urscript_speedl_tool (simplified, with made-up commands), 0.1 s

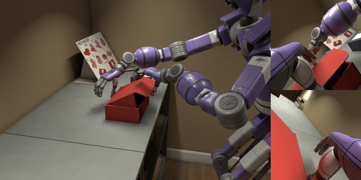R -147 508 1195, -23 93 -28, -67 -36 -65, 65, tips 15 7 124, 21 87 125, 4 87 125, -12 88 122. L 51 440 1151, -40 83 39, 60 56 -57, 90, tips 15 6 125, 21 -99 126, 4 -99 126, -13 -100 122. Base. Camera 1385, 0 37 93, 100 0 0

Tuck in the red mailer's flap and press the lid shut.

right: speedl(in_tool([0.000, 0.000, 0.000, 0.00, 0.00, 0.00]), a=5)
right: rq_move(83)
right: set_thumb([0.000, 0.000, 0.000])
right: set_index([0.000, 0.000, 0.000])
right: set_middle([0.000, 0.000, 0.000])
right: set_ring([0.000, 0.000, 0.000])
left: speedl(in_tool([-0.016, -0.074, -0.056, 0.00, 0.00, 0.00]), a=5)
left: rq_move(18)
left: set_thumb([0.000, 0.000, 0.000])
left: set_index([0.000, 0.000, 0.000])
left: set_middle([0.000, 0.000, 0.000])
left: set_ring([0.000, 0.000, 0.000])
set_base([0.000, 0.000, 0.00])
